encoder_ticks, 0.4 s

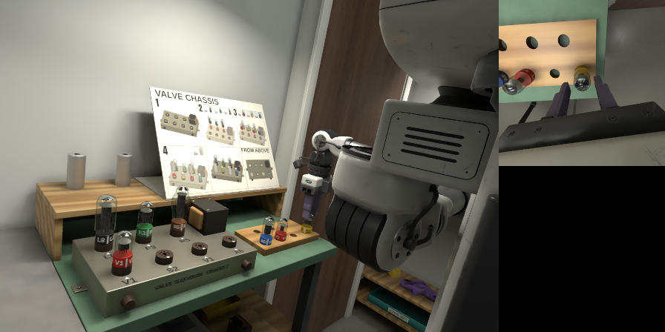R joints 111 95 -83 108 -84 95 -2, 502 -400 82, 0 -1 -100, -2 -100 1, 42. Torso joints 616. Base. Camera 142 474 385, 56 -80 -20, -79 -59 16
3308,3127,1099,3273,1094,3126,2031,42,616,0,0,2048

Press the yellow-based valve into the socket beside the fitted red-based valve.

3310,3106,1069,3281,1064,3103,2033,42,616,0,0,2048
